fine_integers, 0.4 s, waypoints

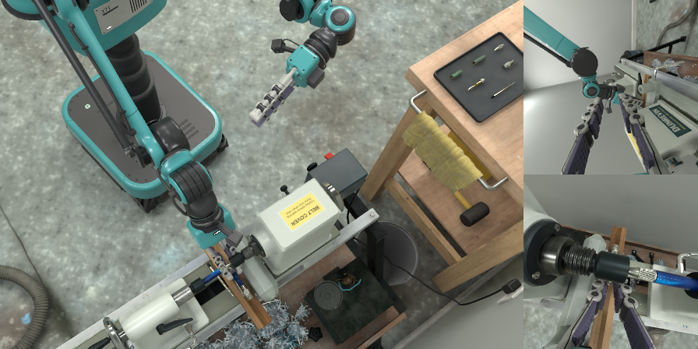R 826 -283 55, 53 -8 -84, -16 -99 0, 10. L 666 -50 244, 6 -96 -26, -6 26 -96, 30. Camera 1027 -471 1198, -25 32 -91, 70 71 5
82640,-28281,5513,29659,-2375,8602,1005,66576,-5039,24449,-1368,24829,-19002,3047

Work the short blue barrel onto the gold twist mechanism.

83283,-28401,4191,29747,-2301,8584,19,66554,-5128,24442,-1292,24882,-19067,3048
